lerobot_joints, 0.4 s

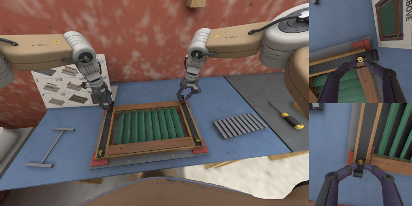R joints 109 12 -127 70 -65 28 49, 488 -221 90, 0 0 -100, -15 99 0, 18, tips 0 -17 146, 0 17 147. L joints 106 12 -118 67 -72 23 -48, 484 208 89, 0 0 -100, 98 -22 0, 17, tips 0 17 146, 0 -16 146. Torso joints 513. Base. Camera 99 -8 528, 64 -7 -76, -10 -99 0
{"right_j1.pos": 109.5, "right_j2.pos": 12.4, "right_j3.pos": -127.0, "right_j4.pos": 69.7, "right_j5.pos": -64.5, "right_j6.pos": 27.8, "right_j7.pos": 49.1, "right_grip.pos": 14, "right_thumb_x.pos": 0.0, "right_thumb_y.pos": -17.1, "right_thumb_z.pos": 146.0, "right_index_x.pos": 0.0, "right_index_y.pos": 17.2, "right_index_z.pos": 146.8, "left_j1.pos": 105.6, "left_j2.pos": 12.2, "left_j3.pos": -118.0, "left_j4.pos": 66.7, "left_j5.pos": -72.4, "left_j6.pos": 22.9, "left_j7.pos": -48.3, "left_grip.pos": 14, "left_thumb_x.pos": 0.0, "left_thumb_y.pos": 17.4, "left_thumb_z.pos": 146.3, "left_index_x.pos": 0.0, "left_index_y.pos": -16.3, "left_index_z.pos": 146.5, "t1.pos": 512.6, "forward.pos": 0.0, "left.pos": 0.0, "turn_left.pos": 0.0}

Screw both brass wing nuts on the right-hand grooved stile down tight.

{"right_j1.pos": 109.7, "right_j2.pos": 12.0, "right_j3.pos": -128.0, "right_j4.pos": 69.7, "right_j5.pos": -63.6, "right_j6.pos": 28.5, "right_j7.pos": -7.5, "right_grip.pos": 14, "right_thumb_x.pos": 0.0, "right_thumb_y.pos": -16.9, "right_thumb_z.pos": 145.7, "right_index_x.pos": 0.0, "right_index_y.pos": 17.3, "right_index_z.pos": 146.8, "left_j1.pos": 105.0, "left_j2.pos": 12.6, "left_j3.pos": -117.0, "left_j4.pos": 66.5, "left_j5.pos": -73.0, "left_j6.pos": 22.0, "left_j7.pos": 8.6, "left_grip.pos": 14, "left_thumb_x.pos": 0.0, "left_thumb_y.pos": 17.4, "left_thumb_z.pos": 146.4, "left_index_x.pos": 0.0, "left_index_y.pos": -16.7, "left_index_z.pos": 146.6, "t1.pos": 511.9, "forward.pos": 0.0, "left.pos": 0.2, "turn_left.pos": 0.0}
